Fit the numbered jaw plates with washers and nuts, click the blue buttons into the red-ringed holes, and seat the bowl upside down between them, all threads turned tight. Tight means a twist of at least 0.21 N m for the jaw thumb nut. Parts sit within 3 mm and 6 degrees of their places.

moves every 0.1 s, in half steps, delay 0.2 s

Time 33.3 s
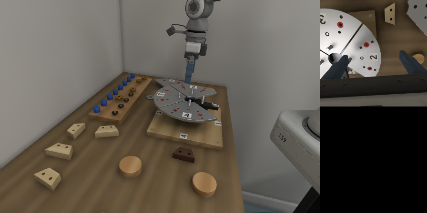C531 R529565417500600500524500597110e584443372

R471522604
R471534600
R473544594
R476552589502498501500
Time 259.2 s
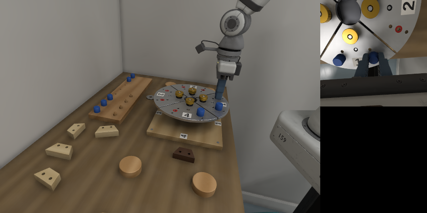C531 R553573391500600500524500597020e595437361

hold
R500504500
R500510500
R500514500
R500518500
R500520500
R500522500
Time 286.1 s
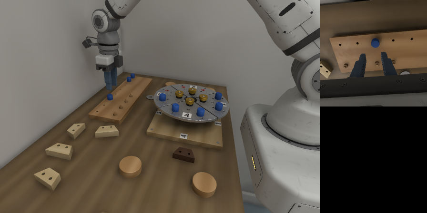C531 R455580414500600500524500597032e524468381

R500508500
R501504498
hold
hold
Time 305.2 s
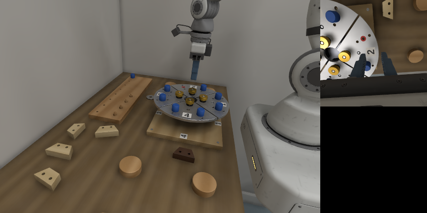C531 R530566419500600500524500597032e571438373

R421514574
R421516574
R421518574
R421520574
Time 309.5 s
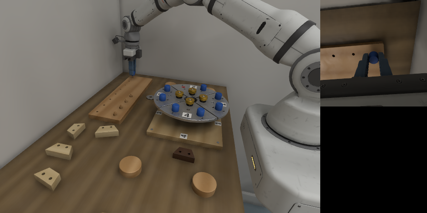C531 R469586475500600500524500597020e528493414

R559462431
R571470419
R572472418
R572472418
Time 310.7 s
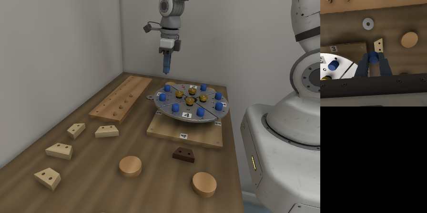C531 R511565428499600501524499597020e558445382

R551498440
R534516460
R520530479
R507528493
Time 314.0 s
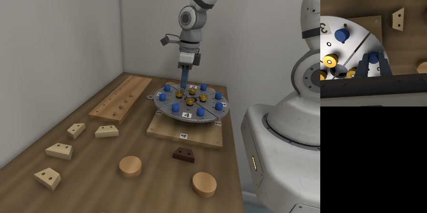C531 R525573411499600500524500597020e565439374

R502502501
hold
hold
R502502501498500499512
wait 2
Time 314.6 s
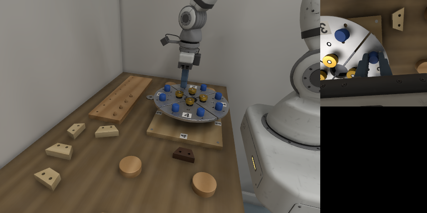C531 R525573411499600500524500597020e566439374

hold
hold
hold
R500490500
R500474500
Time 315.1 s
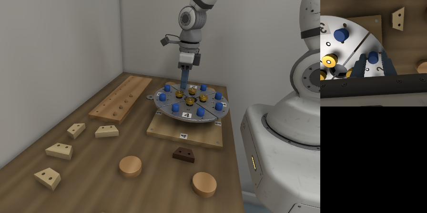C531 R525573412500600500524500597032e565440374

R493464489500500500540
R479464473500500500540
R461474452500500500540
R444490430500500500537
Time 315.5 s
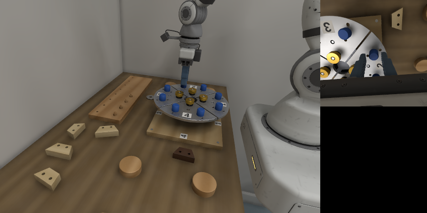C531 R525568411500600500524500597034e568438371

R434500417
R432502413
R431502410
R431502410
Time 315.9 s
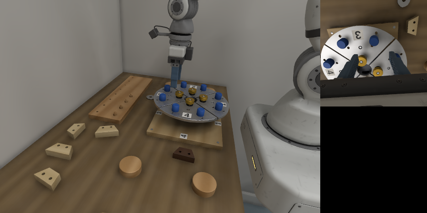C531 R514565397500600500524500597070e566437364

R431502410
R428504411
R428504411
R428504411
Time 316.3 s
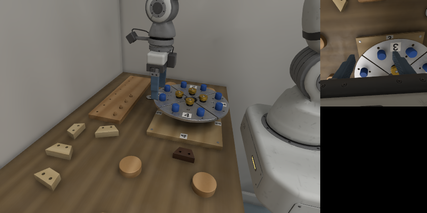C531 R499565377500600500524500597080e559438358

R431504410
R431504410
R430506412500500500500
R428506411
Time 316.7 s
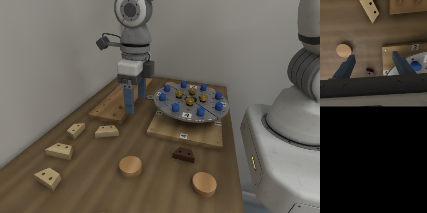C531 R484566357500600500524500597080e549442351

R428504411
R430504412
R430504412
R430506412
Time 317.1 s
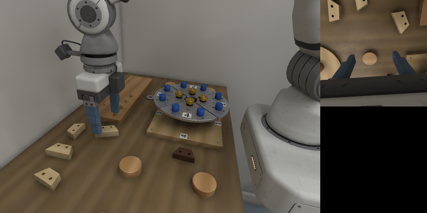C531 R469567337501600501524499597080e539448343

R431506410
R431504410
R430504412
R430504412
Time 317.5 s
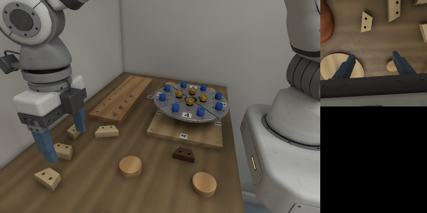C531 R453568318501600500524499597080e528457334

R432504413
R432504413
R432506413
R434506417
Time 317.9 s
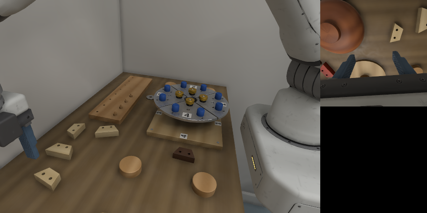C531 R438569298501600500524499597080e518470323

R446510431
R463520454
R480522476
R492518490
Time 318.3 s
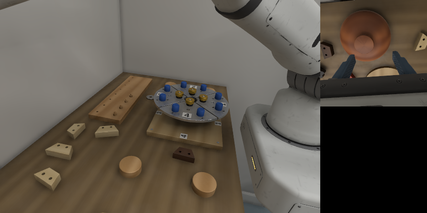C531 R425570280501600500524499597080e509490314

R497510498
R500506500
hold
hold
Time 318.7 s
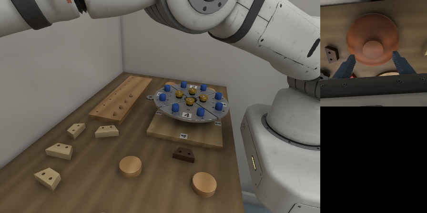C531 R422574277500600500524500597080e506498312

hold
hold
R497512501
R493526500
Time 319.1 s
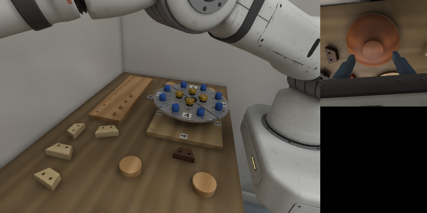C531 R422575277500600500524500597080e506497312

R494532499
R498528499
R502518501
R500510500
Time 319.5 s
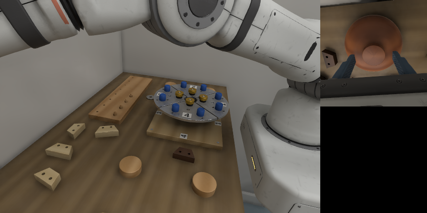C531 R421580277500600500524500597080e505501311

hold
R500502500
R502500501500500500460
R500500500500500500460
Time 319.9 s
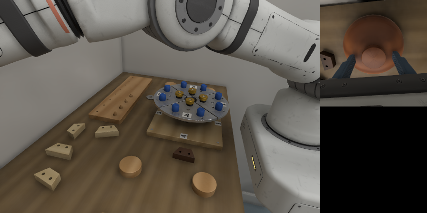C531 R421582277500600500524500597080e505502311

R500500500500500500460
R500500500500500500460
R500498500500500500460
R500498500500500500460
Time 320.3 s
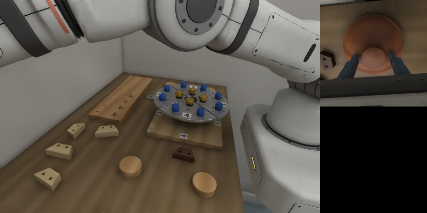C531 R421582277500600500524500597061e505502311

R500500500500500500490
R502500501500500500490
R502500501500500500490
hold
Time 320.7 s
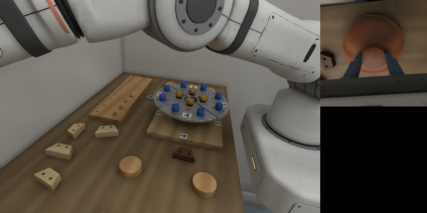C531 R421582277500600500524500597050e505502311

hold
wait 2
R500482500
R500462500
R502438501
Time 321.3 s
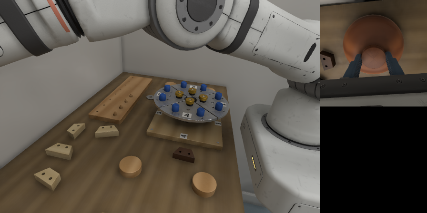C531 R421582277500600500524500597050e505502311

R509424508
R528430527
R549442549
R565458566
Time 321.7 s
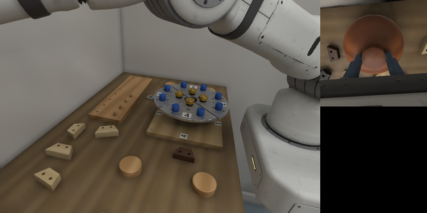C531 R423569278500600500524500597050e507496312

R572472573500500500500
R576482575
R577482576
R577480576
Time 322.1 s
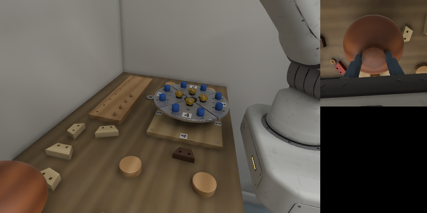C531 R437561293500600500524501597050e517473320

R577480576
R575482577
R575482577
R576482575
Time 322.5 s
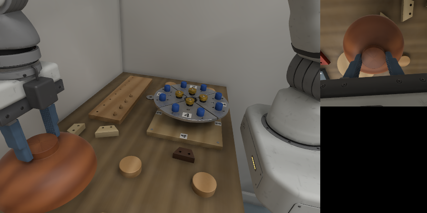C531 R453558310499600500524501597050e530456330

R576480575
R575480577
R575482577
R576482575
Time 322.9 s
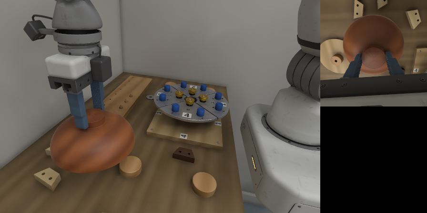C531 R470554327500600500524500597050e544445339

R576484575
R575486577
R575490577
R575494577
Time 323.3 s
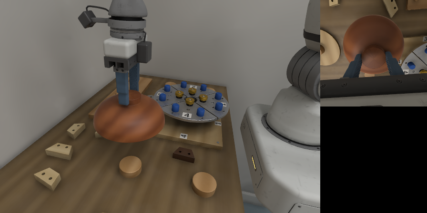C531 R486551344500600500524500597050e559438346

R575496577
R575496577
R575496577
R576498578
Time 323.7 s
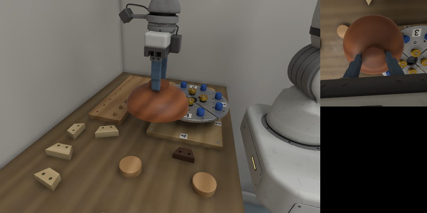C531 R503550361500600500524501597050e573434350

R575498577
R570498574
R562500567
R548506551
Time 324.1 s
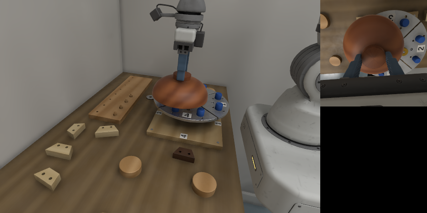C531 R519550378500600500524501597050e585432351

R531510533
R513510517
R503510507
hold
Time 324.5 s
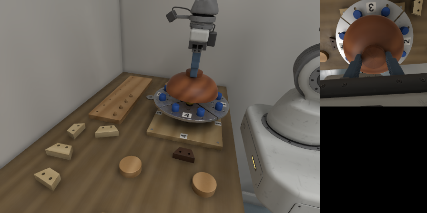C531 R528552387500600500524500597050e588432351

R500502500
hold
hold
hold
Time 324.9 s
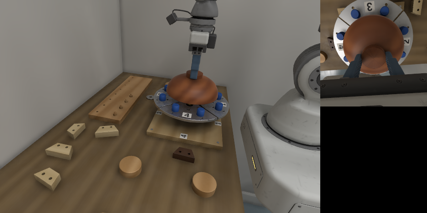C531 R529553388500600500524500597050e588432351

hold
R498502499
R498506499
R501510498
R501510498
R500510500
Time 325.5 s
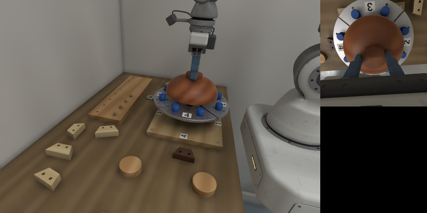C531 R528553387500600500524500597050e587432352

R500510500
R500510500
R500510500
R502510501
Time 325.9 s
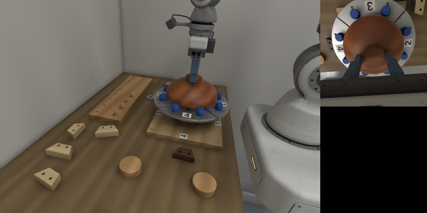C531 R528556387500600500524500597050e585432353

R502510501
R500510500
R500508500
R500498500
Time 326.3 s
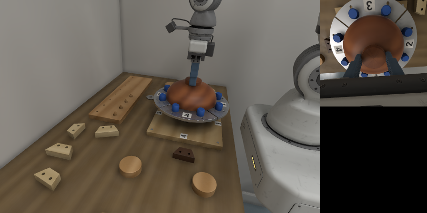C531 R528558387500600500524500597050e583433354

hold
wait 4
R500500500500500500529
hold
hold
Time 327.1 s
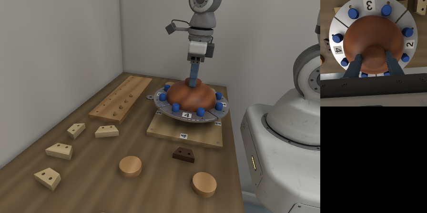C531 R528559387500600500524500597053e582433354

hold
hold
hold
hold
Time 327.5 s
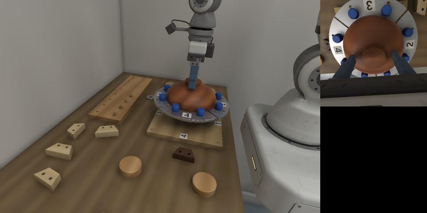C531 R528559387500600500524500597079e582433354

R500490500
R500476500
R501456498
R501436498
R500422500
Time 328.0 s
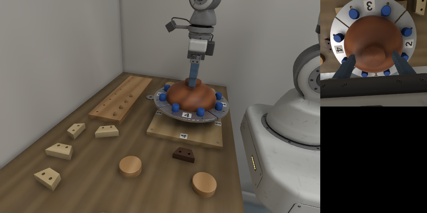C531 R528557387500600500524500597079e584432353

R499418502
R499430502
R500446500
R500466500
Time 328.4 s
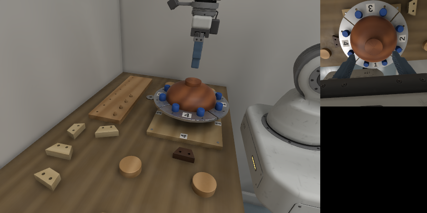C531 R528541387500600500524500597079e595432347

R500482500
R499490502
hold
R500498500
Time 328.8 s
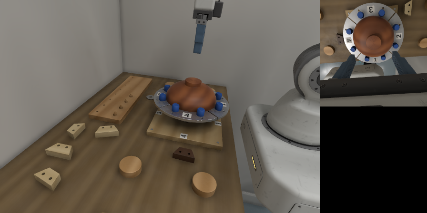C531 R529532387500600500524500597079e599432344

hold
hold
hold
hold
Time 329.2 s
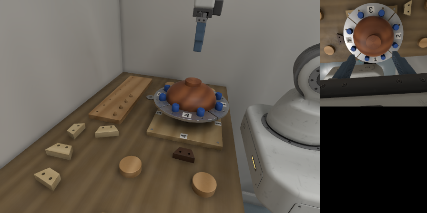C531 R528531387500600500524500597079e600432344

hold
hold
hold
hold
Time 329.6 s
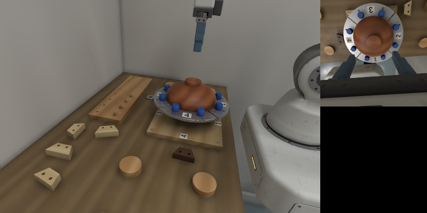C531 R528531387500600500524500597079e600432344

hold
hold
hold
hold
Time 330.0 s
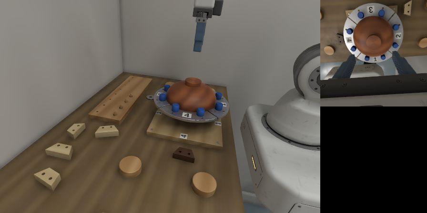C531 R528532387500600500524500597079e600432344

done
